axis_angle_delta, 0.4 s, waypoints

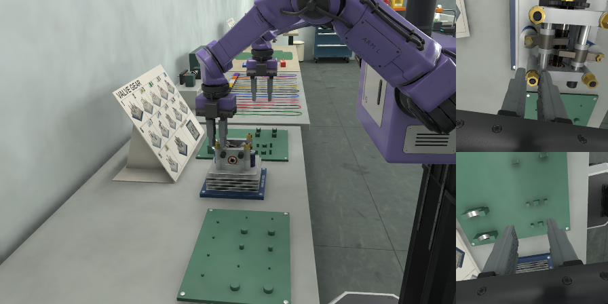R 406 -277 174, 0 -1 -100, -100 4 0, 40. L 514 26 135, 0 0 -100, -99 15 0, 19. Base. Camera 379 941 496, 11 -91 -39, -99 -11 -3

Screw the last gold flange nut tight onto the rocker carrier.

right position: 0.0 0.0 0.0
left position: 0.0 0.0 0.0; rotation: 0.00 0.00 -1.00 27.6; gripper: 0.7
